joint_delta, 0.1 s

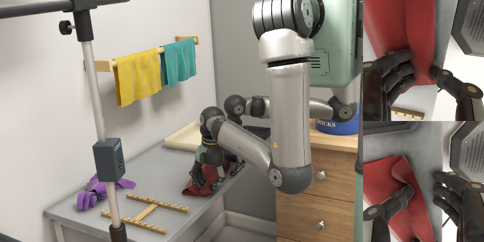R joints -7 6 -28 111 -18 -94 -133, 387 -65 781, 15 1 -99, -99 1 -15, 29, tips 0 -24 145, 23 22 146, 0 22 146, -23 22 146. L joints -9 9 -27 115 -8 -94 38, 387 91 787, 16 -1 -99, -99 -2 -16, 21, tips 0 18 143, 23 -26 146, 0 -22 145, -23 -18 145. Torso joints 803. Base. Camera -245 1092 1393, 55 -78 -31, -83 -55 -9

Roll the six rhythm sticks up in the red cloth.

R492503498506499496503501t500499500i500500500m500501500r500500500 L494505493496501496506493t500497500i500507499m500503500r500502500 B500500500
